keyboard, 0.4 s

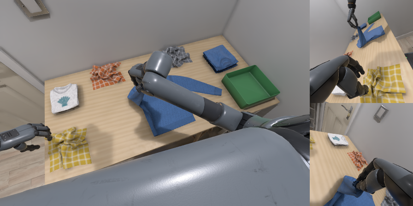R -72 534 369, 0 100 0, -71 0 70, 0, tips 16 39 124, 24 53 126, 6 53 126, -13 48 121. L -454 578 122, 1 100 0, -64 0 -77, 32, tips 17 -23 124, 26 -71 125, 6 -71 125, -15 -71 121. Base. Camera 740, 0 89 46, 100 0 0

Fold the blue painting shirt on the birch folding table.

R> d47 f3 w26 e6
